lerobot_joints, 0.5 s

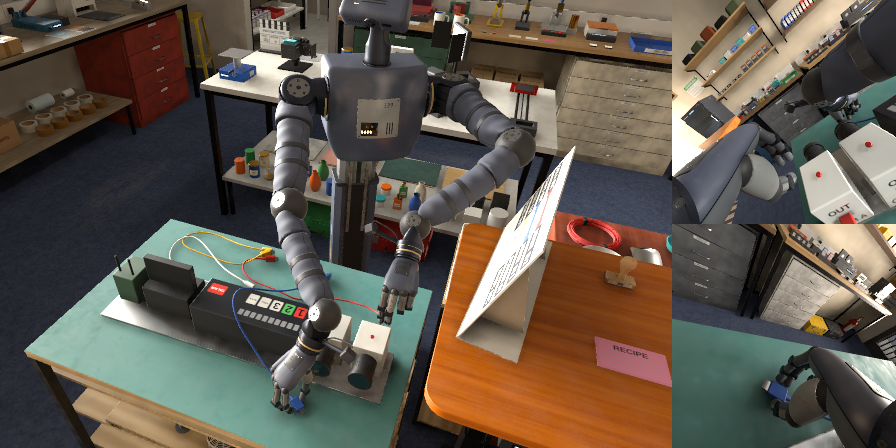R joints 56 12 -51 31 10 -65 87, 718 -298 16, 6 4 -100, 50 -86 -1, 24, tips 15 28 125, 24 67 126, 6 68 126, -10 41 66, -21 39 60. L joints 90 11 -118 87 21 -41 96, 628 -78 172, 31 -16 -94, -83 43 -35, 15, tips 15 -32 124, 23 -62 126, 6 -62 125, -9 -40 66, -21 -39 60. Torso joints 790. Base. Camera 1315 -339 979, -78 15 -60, 16 99 4
{"right_j1.pos": 56.2, "right_j2.pos": 11.6, "right_j3.pos": -51.0, "right_j4.pos": 30.6, "right_j5.pos": 10.3, "right_j6.pos": -65.0, "right_j7.pos": 87.0, "right_grip.pos": 25, "right_thumb_x.pos": 14.7, "right_thumb_y.pos": 28.0, "right_thumb_z.pos": 124.6, "right_index_x.pos": 23.7, "right_index_y.pos": 66.5, "right_index_z.pos": 125.5, "right_middle_x.pos": 6.5, "right_middle_y.pos": 67.5, "right_middle_z.pos": 125.6, "right_ring_x.pos": -9.6, "right_ring_y.pos": 40.5, "right_ring_z.pos": 66.0, "right_little_x.pos": -21.3, "right_little_y.pos": 39.0, "right_little_z.pos": 59.8, "left_j1.pos": 90.2, "left_j2.pos": 11.2, "left_j3.pos": -118.0, "left_j4.pos": 86.6, "left_j5.pos": 20.8, "left_j6.pos": -40.6, "left_j7.pos": 96.4, "left_grip.pos": 16, "left_thumb_x.pos": 15.1, "left_thumb_y.pos": -31.6, "left_thumb_z.pos": 124.0, "left_index_x.pos": 23.4, "left_index_y.pos": -61.8, "left_index_z.pos": 125.6, "left_middle_x.pos": 6.1, "left_middle_y.pos": -62.2, "left_middle_z.pos": 125.2, "left_ring_x.pos": -9.5, "left_ring_y.pos": -40.1, "left_ring_z.pos": 66.0, "left_little_x.pos": -21.3, "left_little_y.pos": -38.9, "left_little_z.pos": 59.6, "t1.pos": 790.3, "forward.pos": 0.0, "left.pos": 0.0, "turn_left.pos": 0.0}

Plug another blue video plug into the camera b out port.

{"right_j1.pos": 56.3, "right_j2.pos": 11.4, "right_j3.pos": -51.0, "right_j4.pos": 30.2, "right_j5.pos": 10.4, "right_j6.pos": -64.8, "right_j7.pos": 86.9, "right_grip.pos": 4, "right_thumb_x.pos": 15.6, "right_thumb_y.pos": 39.9, "right_thumb_z.pos": 122.0, "right_index_x.pos": 23.0, "right_index_y.pos": 58.3, "right_index_z.pos": 124.0, "right_middle_x.pos": 6.6, "right_middle_y.pos": 59.7, "right_middle_z.pos": 123.7, "right_ring_x.pos": -9.6, "right_ring_y.pos": 40.5, "right_ring_z.pos": 65.0, "right_little_x.pos": -21.2, "right_little_y.pos": 39.1, "right_little_z.pos": 59.5, "left_j1.pos": 90.2, "left_j2.pos": 11.2, "left_j3.pos": -118.0, "left_j4.pos": 86.5, "left_j5.pos": 20.9, "left_j6.pos": -40.5, "left_j7.pos": 96.4, "left_grip.pos": 17, "left_thumb_x.pos": 15.3, "left_thumb_y.pos": -31.5, "left_thumb_z.pos": 124.0, "left_index_x.pos": 23.4, "left_index_y.pos": -62.0, "left_index_z.pos": 125.6, "left_middle_x.pos": 6.1, "left_middle_y.pos": -62.3, "left_middle_z.pos": 125.3, "left_ring_x.pos": -9.5, "left_ring_y.pos": -40.1, "left_ring_z.pos": 66.1, "left_little_x.pos": -21.0, "left_little_y.pos": -38.9, "left_little_z.pos": 60.0, "t1.pos": 790.2, "forward.pos": 0.0, "left.pos": 0.0, "turn_left.pos": 0.0}
